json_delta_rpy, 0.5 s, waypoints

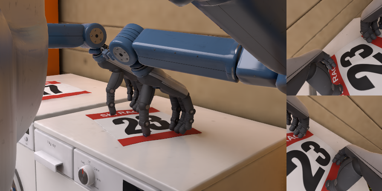R 696 -298 21, 0 0 -100, 58 -82 0, 74, tips 21 18 177, 30 113 178, 6 114 178, -18 114 173, -39 117 155. L 880 -172 21, 1 1 -100, -58 82 0, 74, tips 21 -18 177, 30 -114 178, 6 -114 178, -17 -115 173, -39 -116 155. Camera -275 -304 349, 97 6 -23, 7 -100 4

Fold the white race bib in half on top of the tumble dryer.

{"right": {"position": {"x": -0.8, "y": -0.2, "z": -5.3}, "rotation": {"roll": -0.3, "pitch": 0.5, "yaw": 0.1}, "grip": 0.28, "thumb": {"thumb_x": -0.1, "thumb_y": 17.6, "thumb_z": 0.2}, "index": {"index_x": 0.0, "index_y": -17.5, "index_z": 0.0}, "middle": {"middle_x": 0.0, "middle_y": -18.4, "middle_z": -0.1}, "ring": {"ring_x": 0.0, "ring_y": -17.8, "ring_z": 0.1}, "little": {"little_x": -0.1, "little_y": -19.1, "little_z": 0.0}}, "left": {"position": {"x": -0.8, "y": 0.6, "z": -5.5}, "rotation": {"roll": 0.1, "pitch": 0.1, "yaw": 0.0}, "grip": 0.28, "thumb": {"thumb_x": 0.4, "thumb_y": -18.3, "thumb_z": 0.1}, "index": {"index_x": 0.0, "index_y": 17.7, "index_z": 0.0}, "middle": {"middle_x": 0.0, "middle_y": 18.2, "middle_z": 0.1}, "ring": {"ring_x": 0.0, "ring_y": 17.8, "ring_z": 0.1}, "little": {"little_x": -0.1, "little_y": 15.8, "little_z": 0.0}}}
